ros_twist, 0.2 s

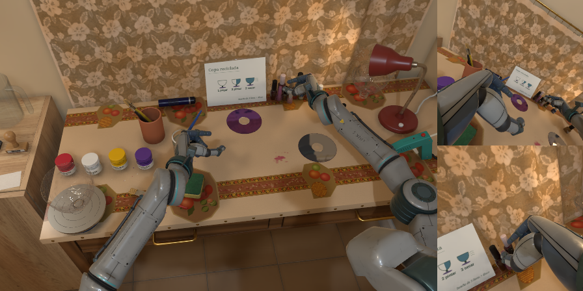R 863 -30 843, 54 69 -48, 83 -55 14, 6, tips 15 30 122, 15 65 123, 7 36 87, -9 32 78, -18 32 70. L 561 234 928, 50 -78 -37, -84 -54 0, 31, tips 15 -7 122, 15 -69 123, 6 -36 87, -9 -32 78, -18 -32 70. Camera -84 227 1654, 65 -1 -76, -4 -100 -2

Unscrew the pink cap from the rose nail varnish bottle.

right_twist: {linear: {x: 0.000, y: 0.000, z: 0.000}, angular: {x: 0.00, y: 0.00, z: 0.00}}
right_gripper: {position: 0.005}
right_thumb: {thumb_x: 0.000, thumb_y: 0.000, thumb_z: 0.000}
right_index: {index_x: 0.000, index_y: 0.000, index_z: 0.000}
right_middle: {middle_x: 0.000, middle_y: 0.000, middle_z: 0.000}
right_ring: {ring_x: 0.000, ring_y: 0.000, ring_z: 0.000}
right_little: {little_x: 0.000, little_y: 0.000, little_z: 0.000}
left_twist: {linear: {x: 0.000, y: 0.000, z: 0.000}, angular: {x: 0.00, y: 0.00, z: 0.00}}
left_gripper: {position: 0.030}
left_thumb: {thumb_x: 0.000, thumb_y: 0.000, thumb_z: 0.000}
left_index: {index_x: 0.001, index_y: 0.014, index_z: 0.000}
left_middle: {middle_x: 0.000, middle_y: 0.000, middle_z: 0.000}
left_ring: {ring_x: 0.000, ring_y: 0.000, ring_z: 0.000}
left_little: {little_x: 0.000, little_y: 0.000, little_z: 0.000}
